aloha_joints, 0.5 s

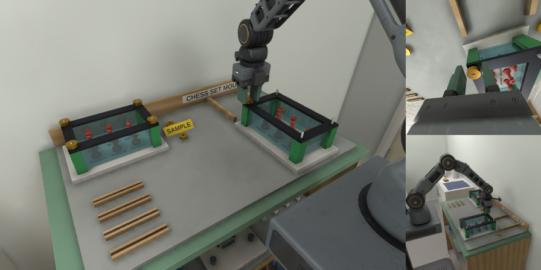R joints 8 40 95 1 46 -2, 547 -64 127, 0 1 -100, -11 -99 -1, 34. Torso joints 523. Base. Camera 11 418 495, 70 -41 -58, -52 -85 -1
[0.134, 0.691, 1.659, 0.014, 0.795, -0.036, 0.36, 0.523, 0.000, 0.000, 0.000]

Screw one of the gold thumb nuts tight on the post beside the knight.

[0.135, 0.692, 1.657, 0.020, 0.797, -1.149, 0.36, 0.523, 0.000, 0.000, 0.000]
